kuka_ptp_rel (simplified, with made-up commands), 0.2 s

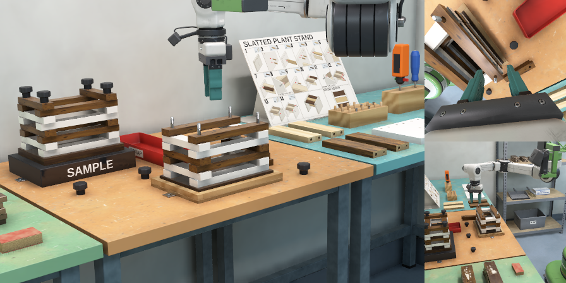R joints 47 91 -86 86 -89 94 -30, 848 -14 998, 0 0 -100, 94 -35 0, 48. Torso joints 387. Base. Camera -577 856 1280, 83 -50 -23, -52 -85 -3

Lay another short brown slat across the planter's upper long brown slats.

PTP_REL {A1 1.21, A2 0.07, A3 -0.11, A4 -2.54, A5 0.04, A6 -0.07, A7 4.14}
